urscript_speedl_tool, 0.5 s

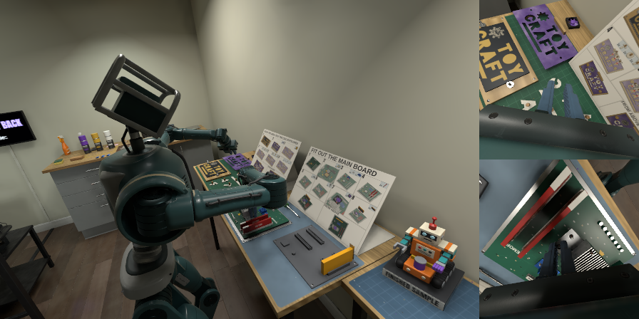R -17 601 843, 0 100 0, -99 0 15, 7. L -103 456 1315, 21 75 63, 95 0 -31, 18. Base. Camera 643, -5 36 93, 99 13 0

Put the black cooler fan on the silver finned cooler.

speedl(in_tool([0.000, 0.001, 0.000, 0.01, 0.00, 1.94]), a=5) # right
rq_move(255) # right
speedl(in_tool([0.000, 0.000, 0.000, 0.00, 0.00, 0.00]), a=5) # left
rq_move(214) # left
set_base([0.000, 0.000, 0.000])
